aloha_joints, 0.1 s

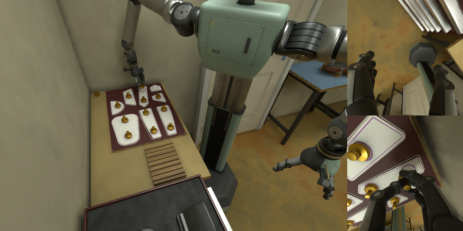R joints 45 112 -124 98 -21 12 -124, -20 -628 926, -13 12 -98, -94 -32 9, 4, tips 0 -8 143, 23 -3 143, 0 13 146, -23 3 145. L joints 127 75 -135 127 -78 2 -131, 379 381 1116, -1 0 -100, 0 -100 0, 126, tips 0 76 145, 23 -74 147, 0 -74 147, -23 -74 147. Torso joints 921. Base. Camera 866 166 1676, -64 -37 -67, -51 86 2
[2.219, 1.302, -2.356, 2.221, -1.355, 0.041, -2.283, 1.00, 0.000, 0.076, 0.145, 0.023, -0.074, 0.147, 0.000, -0.074, 0.147, -0.023, -0.074, 0.147, 0.778, 1.953, -2.167, 1.707, -0.372, 0.215, -2.164, 0.03, 0.000, -0.008, 0.143, 0.023, -0.003, 0.143, 0.000, 0.013, 0.146, -0.023, 0.003, 0.145, 0.921, 0.000, 0.000, 0.000]

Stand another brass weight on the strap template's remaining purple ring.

[2.217, 1.302, -2.357, 2.220, -1.354, 0.041, -2.285, 1.00, 0.000, 0.076, 0.145, 0.023, -0.074, 0.147, 0.000, -0.074, 0.147, -0.023, -0.074, 0.147, 0.798, 1.892, -2.261, 1.643, -0.289, 0.232, -2.146, 0.00, 0.000, 0.005, 0.137, 0.023, -0.002, 0.143, 0.000, -0.001, 0.140, -0.023, -0.003, 0.142, 0.921, 0.000, 0.000, 0.000]
